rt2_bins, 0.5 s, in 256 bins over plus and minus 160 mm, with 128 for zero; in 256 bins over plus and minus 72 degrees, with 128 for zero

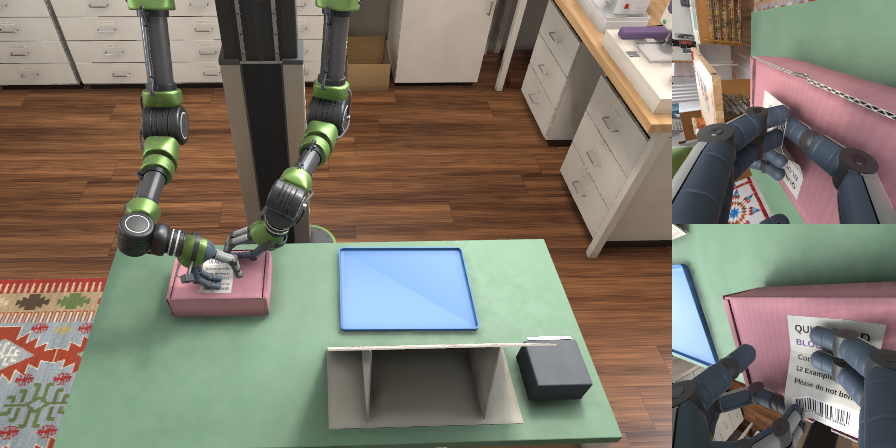R 576 -60 954, 0 50 -87, -1 -87 -50, 46, tips 0 -33 145, 12 30 146, -12 30 146. L 499 -57 953, 4 -84 -54, -2 54 -84, 0, tips 0 7 145, 12 -4 146, -12 -6 146. Base. Camera 1339 170 1971, -68 3 -74, 3 100 1

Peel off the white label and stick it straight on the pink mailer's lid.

0 128 128 127 128 128 129 154 128 128 128 128 129 128 128 129 129 128 128 128 128 128 128 255 128 128 128 128 128 128 128 128 128 128 128 128
